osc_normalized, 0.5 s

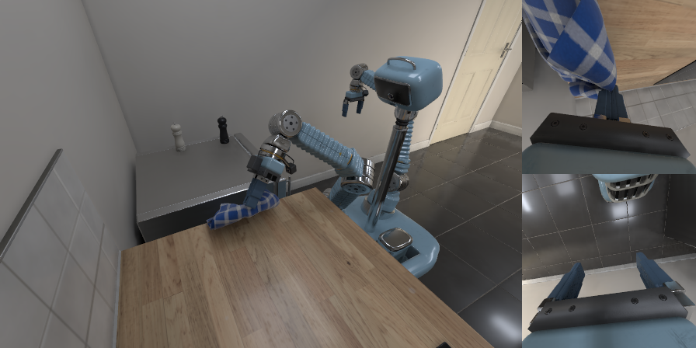R 424 -202 931, 0 0 -100, 0 100 0, 94. L -129 650 1007, -33 62 -71, -93 -9 35, 3. Camera -575 806 1405, 77 -33 -55, -41 -91 -4

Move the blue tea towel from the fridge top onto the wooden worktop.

[-0.003, -0.001, 0.000, 0.000, 0.000, 0.000, -1.00, -0.476, -0.203, -0.196, 0.032, -0.527, 0.173, 0.90]
